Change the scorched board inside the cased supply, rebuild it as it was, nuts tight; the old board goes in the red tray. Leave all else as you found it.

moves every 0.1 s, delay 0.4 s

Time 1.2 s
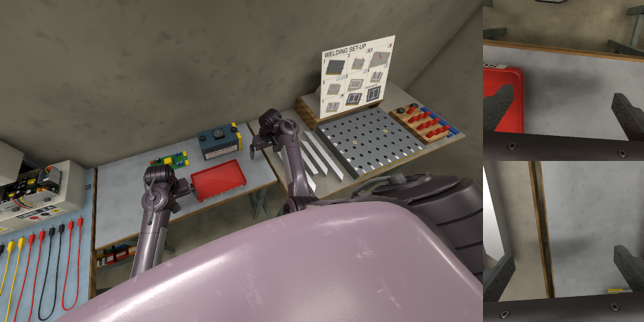C558 R527672365500600500408500461110e543620280 L440672308500600500408500461110e445624218

hold
Re500497508
hold
Re499496510
R500495498500502500460 L498500495501499500500
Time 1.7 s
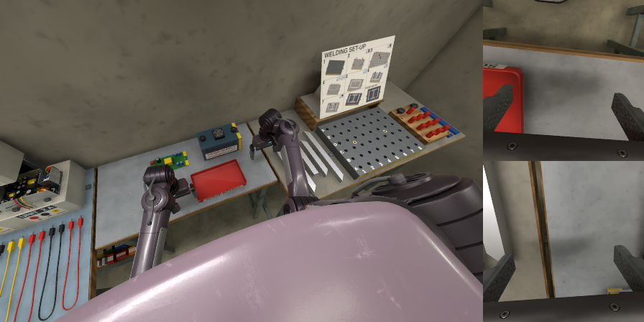C558 R526672365500600500408500461110e542620281 L440672308500600500408500461110e445625218

R500487499500507500460 L494500487501498500500
R499478498500512500460 L488500475502496499500
R499481498500511500500 L482499464502494499500
R499491498 L483498467502495500500
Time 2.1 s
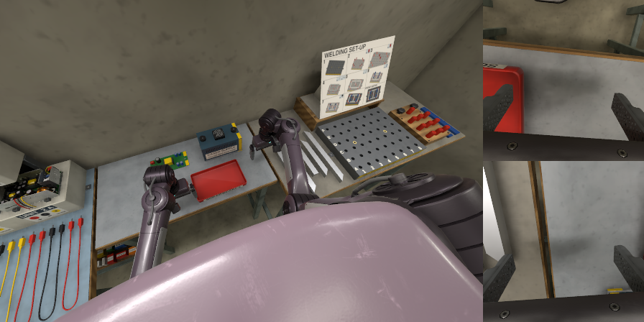C558 R526672365500600500408500461110e542620283 L440672308500600500408500461110e445625218

R500498499500501500460 L491499483
R500500500500500500463
Re500499504
hold
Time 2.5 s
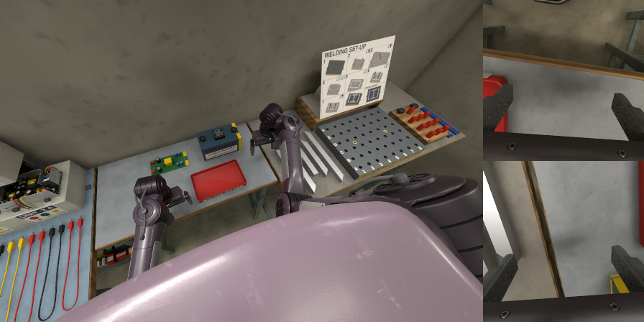C558 R526665365500600500403500474097e537619282 L435672298501600502410502456110e446625207

hold
L500499498500499500500
hold
hold
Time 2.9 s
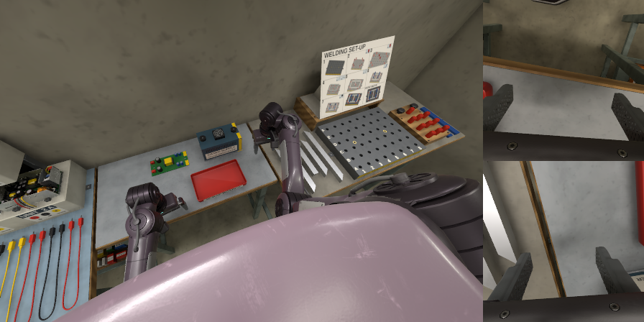C558 R526665365500600500403500475070e537619283 L432672295501600503411502454110e447624204

hold
hold
hold
R500498498 L500499498
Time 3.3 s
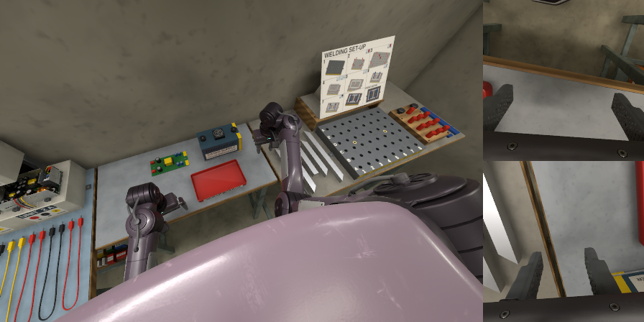C558 R526665365500600500403500475046e536619283 L433672295500600503412502453110e447624204

R500498497
hold
hold
hold
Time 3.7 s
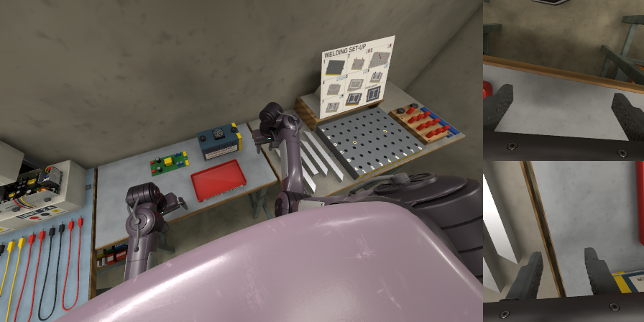C558 R526665365500600500403500475046e536619283 L433672295500600503412502453110e447624204

R497494505503500500500 L496499491
R492488512506499501500 L492497483501498501500
R486481518508499501500 L486495472501496502500
R481475523510499502500 L480493464501496503500
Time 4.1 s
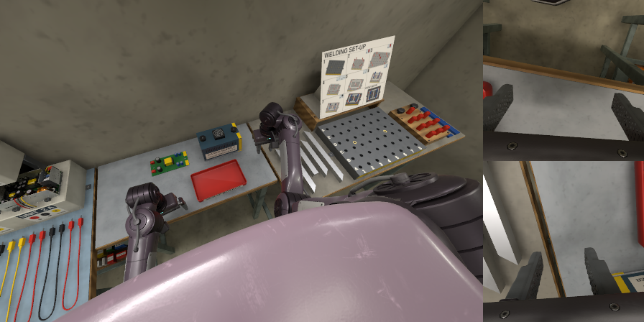C558 R526665365500600500403500475046e536619283 L433672294501600503412502453110e447624204

R479472526512499502500 L478490461501496503500
R478471525512498502500 L479488461501497504500
R477471523511498503500 L479486461500497505500
R476470522511498503500 L479484462500498506500
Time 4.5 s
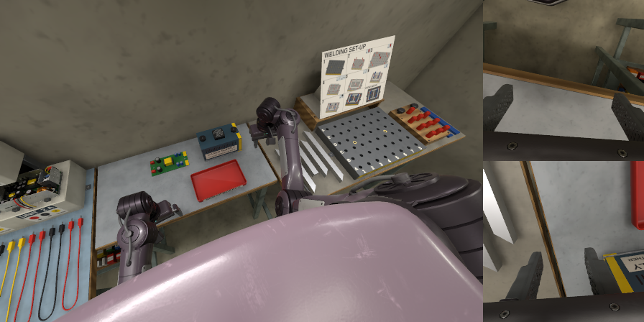C558 R522659371499600509403501474046e537618284 L428670285498600504413501450110e447623197

R476469520511497503500 L480482463500498507500
R477470518511497503500 L482481464499499507500
R482477513508498503500 L487484473499499505500
R488485507505499502500 L492489483499500504500
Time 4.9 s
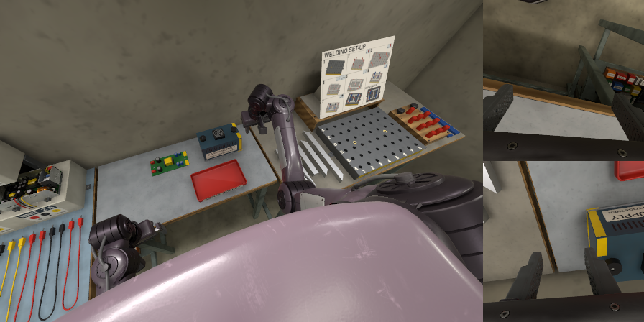C558 R512647383495596526404502472046e539616290 L418665269492600505416496446110e450618182

R494493503503499501500 L496495492
R499497501
hold
hold
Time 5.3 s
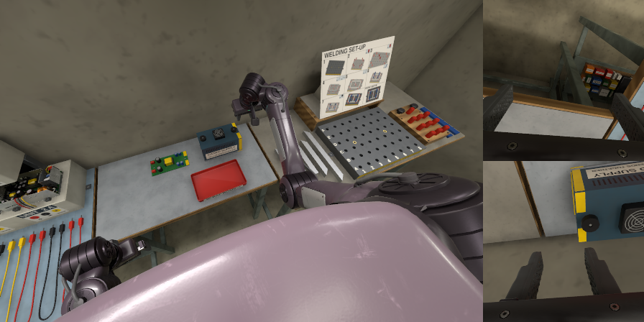C558 R503636390490592538405503469046e540613296 L412658256483598504418488445110e451610170

hold
hold
R500498499
R497496501501500501500e501496506
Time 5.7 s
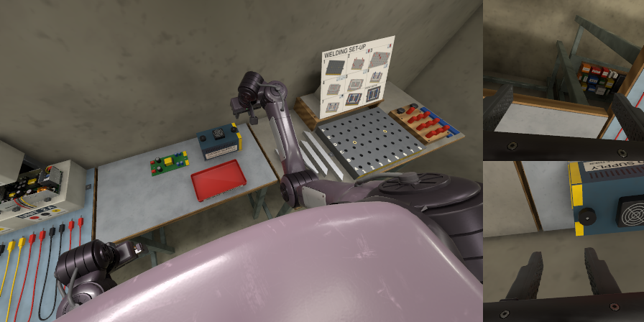C558 R502635391489591540405503468046e541613296 L411657255482598504417487445110e450609167

R492490504503499501500e503495509
R487484506505498502500e504494510
R482478508507497503500e505493512
R477472509509496503500e506490515
R472469508510495504500e508488517
